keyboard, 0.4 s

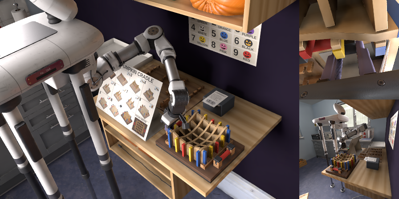R -13 956 994, -23 94 25, -73 0 -68, 23. Base. Camera 1034, -7 62 78, 99 11 0

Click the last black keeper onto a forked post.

> d1 r8 s1 x23
